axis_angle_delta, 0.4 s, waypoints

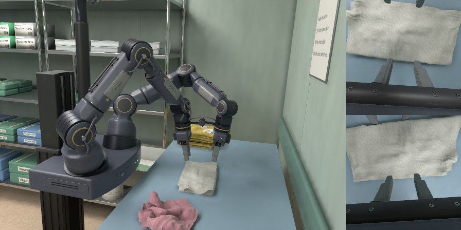R 388 131 938, 17 2 -98, 8 -100 -1, 42. L 504 153 939, -17 -3 -99, -11 99 -1, 42. Base. Camera 628 -1029 1409, -25 94 -24, 96 27 3

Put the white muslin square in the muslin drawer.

right position: 0.0 0.6 -0.1; rotation: -0.61 -0.01 0.80 1.2
left position: 0.2 -0.5 -0.2; rotation: 0.28 0.64 -0.72 0.6
base: 0.0 0.0 0.0
